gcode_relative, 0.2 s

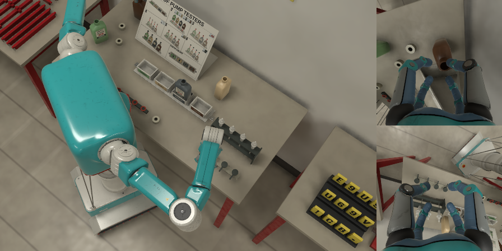R 354 -361 280, 1 0 -100, 0 100 0, 50, tips 0 -32 123, 32 0 123, 0 32 123, -32 0 123. L 459 618 171, 0 0 -100, 53 85 0, 41, tips 0 27 123, 27 0 123, 0 -27 123, -27 0 123. Base. Camera -27 -805 1796, 22 36 -91, 90 -44 4

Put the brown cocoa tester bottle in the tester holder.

T2 G91 G1 X8.5 Y1.5 Z-12.9 A0.2 B0.2 C0.0 S41.6
